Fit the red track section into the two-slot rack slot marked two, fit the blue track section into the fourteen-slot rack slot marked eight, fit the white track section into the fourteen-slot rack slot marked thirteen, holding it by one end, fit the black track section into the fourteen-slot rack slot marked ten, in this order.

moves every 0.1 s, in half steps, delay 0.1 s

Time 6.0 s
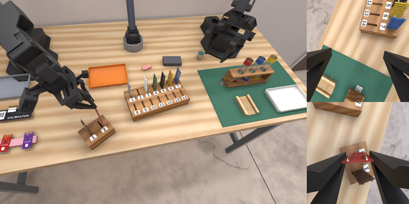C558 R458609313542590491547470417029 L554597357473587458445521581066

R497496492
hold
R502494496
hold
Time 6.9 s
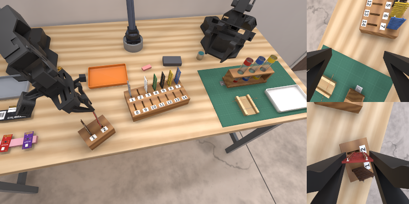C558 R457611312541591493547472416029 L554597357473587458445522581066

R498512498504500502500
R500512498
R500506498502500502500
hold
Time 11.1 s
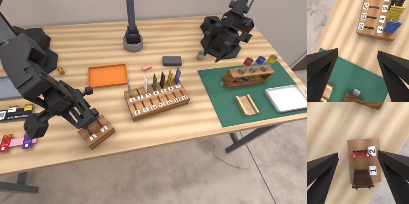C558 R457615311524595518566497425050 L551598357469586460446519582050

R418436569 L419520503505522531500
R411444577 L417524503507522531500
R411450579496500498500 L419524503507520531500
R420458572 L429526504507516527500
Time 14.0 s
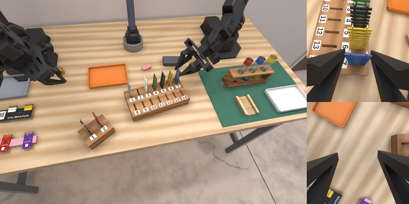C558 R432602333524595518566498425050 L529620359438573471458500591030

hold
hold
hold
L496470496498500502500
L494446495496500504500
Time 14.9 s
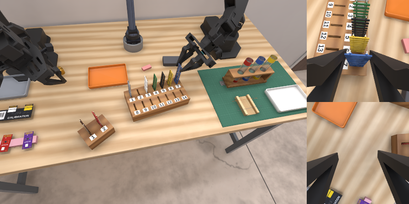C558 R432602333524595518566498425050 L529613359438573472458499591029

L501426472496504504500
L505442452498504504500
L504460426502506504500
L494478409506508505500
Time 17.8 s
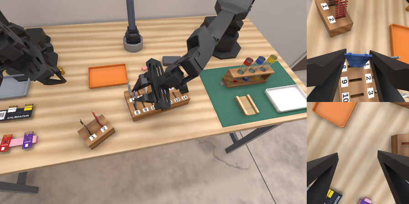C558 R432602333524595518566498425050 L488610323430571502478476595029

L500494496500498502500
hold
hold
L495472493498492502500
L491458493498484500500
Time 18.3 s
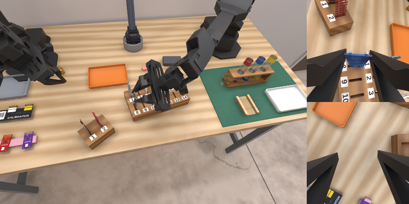C558 R432602333524595518566498425050 L488611323430571502478475594029

L489454489498476498500
L489450489496474498500
L493452491492480497500
L496450496486488500500
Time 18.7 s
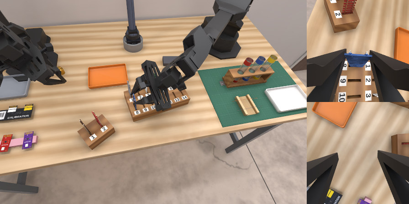C558 R432602333524595518566498425050 L487612322434575497464472589029

L499448510471494505500
L503452525461496510500
L503454530457498507500
L499458530461496504500
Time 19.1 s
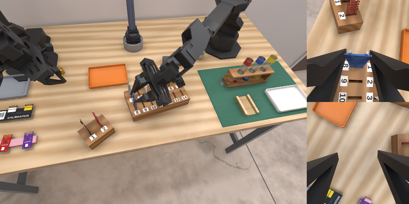C558 R432602333524595518566498425050 L488612323435574486461483591029

L495462524470496501500
L494464519474498501500
L494462513482500502500
L495460508
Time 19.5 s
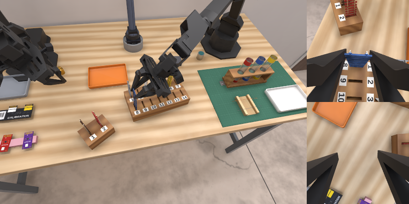C558 R432602333524595518566498425050 L488613327436573474459496591029

hold
hold
L496484504496500504500
L494508503496500500500
L494522503
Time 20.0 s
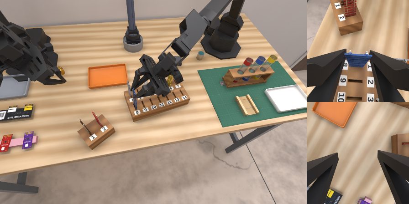C558 R432602333524595518566498425050 L488613327437573473459498591029

L492528503498500502500
L494526503500500502500
L496516502
L496506502
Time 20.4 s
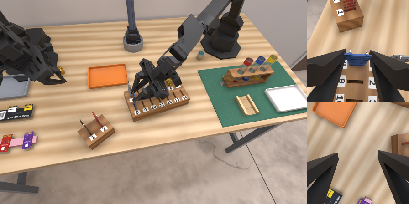C558 R432602333524595518566498425050 L487619327437573473460499591029

hold
hold
hold
L496492502500500502521
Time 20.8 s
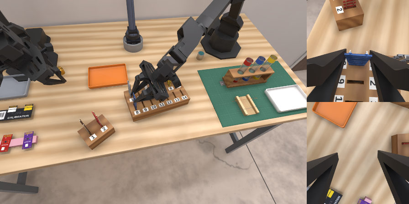C558 R432602333524595518566498425050 L487620327437573473459499591029

L496486502
L494472501496500504500
L494452499493500505500
L492436499493502507500
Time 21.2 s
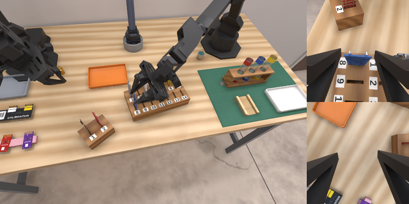C558 R432602333524595518566498425050 L487620327437573473459499591047

L492418499
L494396499
L496380502491500505500
L503386512494502499500
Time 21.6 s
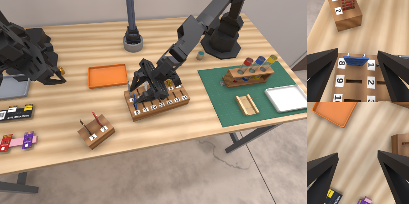C558 R432602333524595518566498425050 L487617328437574474460498592050

L509400527497502492500
L517428548502504484500
L523450565505504476500
L528462574507504473500
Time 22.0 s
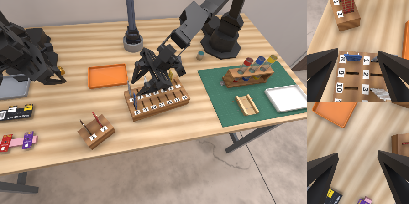C558 R432602333524595518566498425050 L489609331442578476459498591050

L532472576507504471500
L531476568507504475500
L528474555504504480500
L521472543501502488500
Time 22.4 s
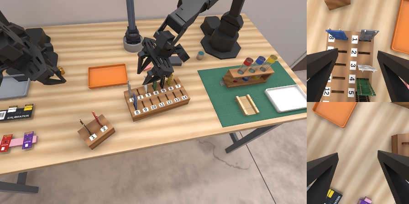C558 R432602333524595518566498425050 L494610343457588483461498592050

L517470530499500494500
L510468519
L505468511496500502500
hold
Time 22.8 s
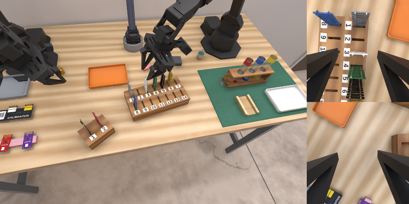C558 R432602333524595518566498425050 L497610348463592486461499592050

hold
L498488502496502504500
L496510500498502502500
L494530497
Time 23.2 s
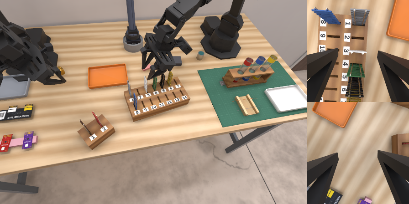C558 R432602333524595518566498425050 L497611348464592486461499592050

L494542497498502500500
L494544499498500500500
L494536501
L494524501
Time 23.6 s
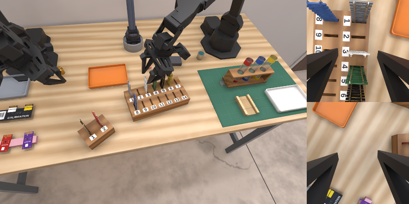C558 R432602333524595518566498425050 L497617348465593486462499592050

L494516501
hold
hold
hold
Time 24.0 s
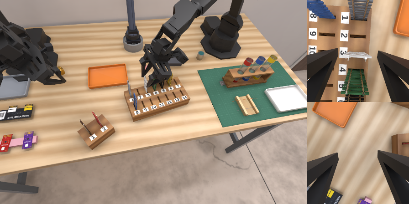C558 R432602333524595518566498425050 L496622348465593486461500592050

hold
L496494502500500504460
L496494502500500504460
L496492500500500502460
L498490498498500502463
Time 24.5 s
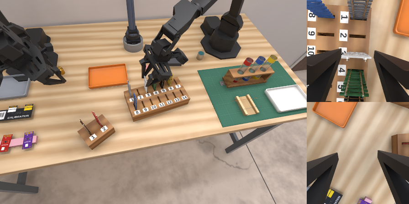C558 R432602333524595518566498425050 L496622348465593486461499592037

hold
hold
hold
hold
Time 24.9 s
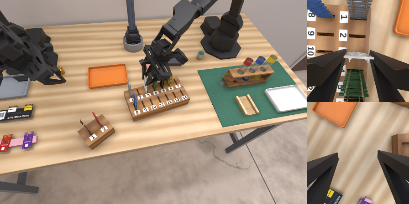C558 R432602333524595518566498425050 L496622348465593486461499592029

L496462498497502506500
L496434496497502510500
L497414494
L497398494497500512500
L499394492
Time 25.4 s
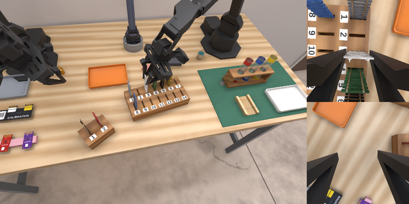C558 R432602333524595518566498425050 L497620348464593488462497592029

L503400490
L506416481497498508500
L514432467501496508500
L532448447505490511500
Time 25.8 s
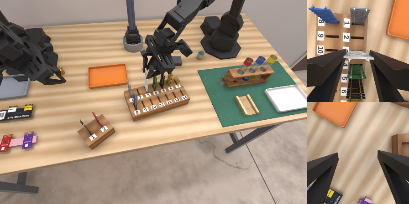C558 R432602333524595518566498425050 L497611348463592489462496593029

L554462433506486515500
L579468438508480517500
L596464454508478519500
L604466483510478519500
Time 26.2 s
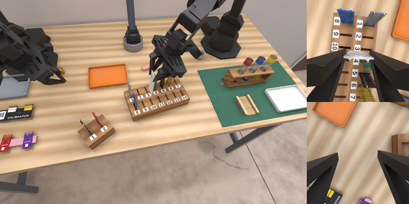C558 R432602333524595518566498425050 L504607339459591491457490590029

L600460503506480521500
L585466515504484519500
L567476517503488512500
L544492517503494506500
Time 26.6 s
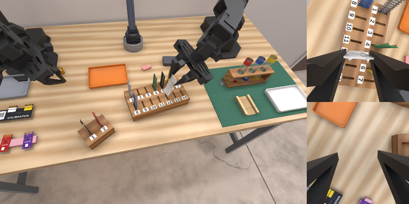C558 R432602333524596518566498425050 L521606337453588492449480583029

L527506513506498503500
L515506510504498500500
L508500505
L504496502502500500500
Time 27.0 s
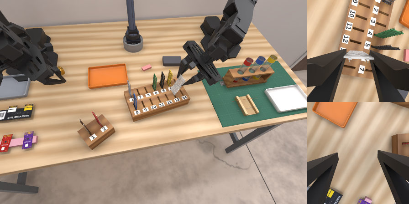C558 R432602334524596518566498425050 L527609340453588495447476581029

L500492500500500502500
L500490498
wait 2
L498490496
L499492494
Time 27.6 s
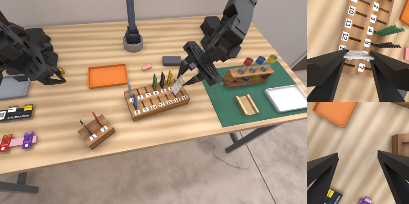C558 R432602334524596518566498425050 L527610340453588496447475581029

L497496494
L497500494500500500500
L497504494500498500500
L497506494502498500500
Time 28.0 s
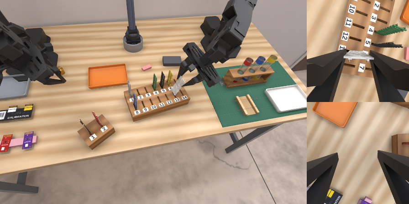C558 R432602334524596518566498425050 L527612340454588497447474581029

L497502494
hold
L497490494498500502500
hold
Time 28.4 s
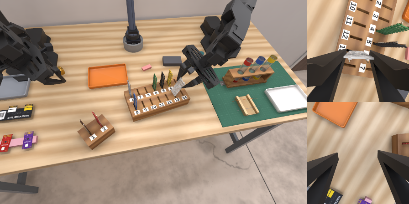C558 R431602334524596518566498425050 L527613340454589498446473580029

hold
L499492494494508503500
L501492492489518505500
L503492492487526505500
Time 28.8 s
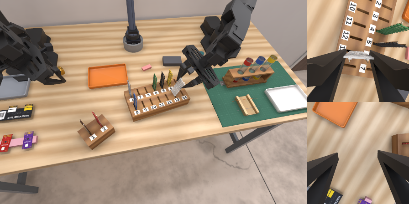C558 R431602334524596518566498425050 L527613340454589498448474581029

L505492492485528504500
L505482490484522502500
L504472486480514500500
L495474489485506494500
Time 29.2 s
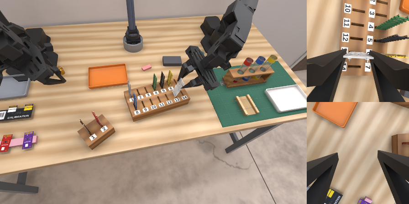C558 R431602334524596518566498425050 L528613340452588499461479590029

L489484495487502489500
L486482502483502486500
L487478509477500489500
L491478513475500493500
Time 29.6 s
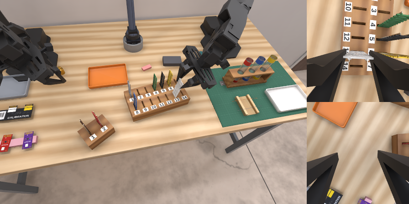C558 R431602334524596518566498425050 L526614340459591496461486591029

L494478513474500495500
hold
hold
L498476500
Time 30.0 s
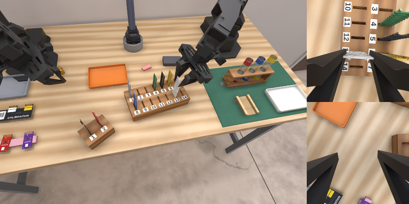C558 R431602334524596518566498425050 L526615342463592488461496592029

hold
hold
L498488500
L498506502496500504500
L498520502
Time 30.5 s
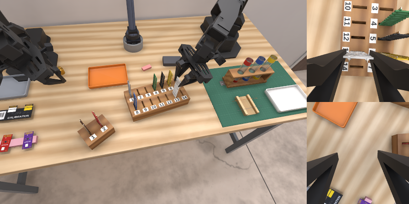C558 R431602334524596518566498425050 L526616342463592488461497592029

L498526502
L496528500498498502500
L496524500
L496514500
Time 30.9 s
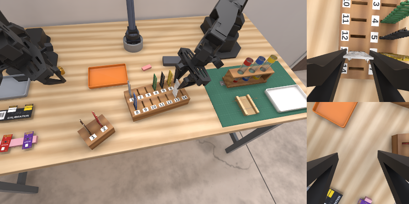C558 R431602334524596518566498425050 L526620343463592487461498592029

hold
hold
hold
L498494498498500502521
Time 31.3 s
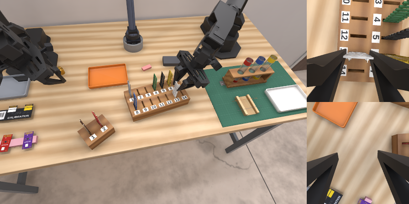C558 R431602334524596518566498425050 L526622343463592486460498592029

L496488496
L497478494496500504500
L495464491494500503500
L495446491491500505500
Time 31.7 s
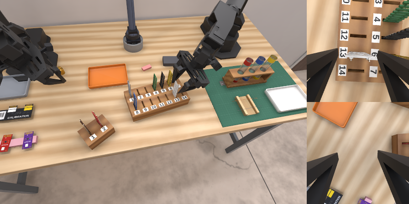C558 R431602334524596518566498425050 L526622343463592486460498592050

L495428491
L492408495
L488398501
L470406515489500505500
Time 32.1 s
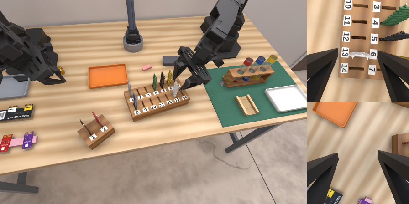C558 R431602334524596518566498425050 L526616342463592486460498592050

L448424533
L434448549
L433468557492504501500
L447480546494504501500
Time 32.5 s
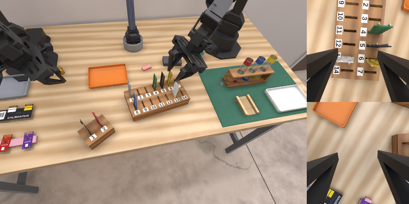C558 R431602334524596518566498425050 L519610348463592485459499591050

L462490532
hold
L489486505496500502500
L496486500
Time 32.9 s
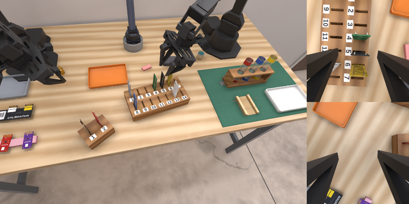C558 R431602334524596518566498425050 L513611353463592484461500592050

hold
L496488500
L496498502
L496514504500500502500
L496532504
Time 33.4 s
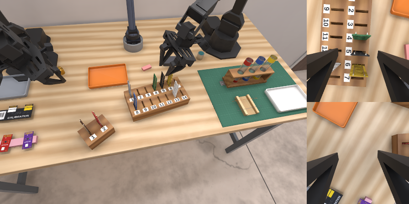C558 R431602334524596518566498425050 L513611353464592484460501592050

L495544506
L496544504500502502500
L496536504
L496526502
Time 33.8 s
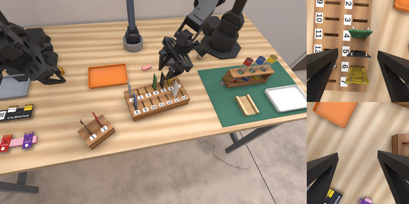C558 R431602334524596518566498425050 L513618354464592485461500592050

L496516502
L496506500
L496500500
hold
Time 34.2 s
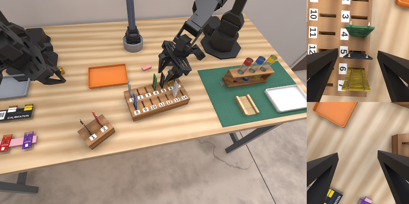C558 R431602334524596518566498425050 L513622354464592485461500592050

hold
L496494500498500502460
L496494500498500502460
L496494500498500502460
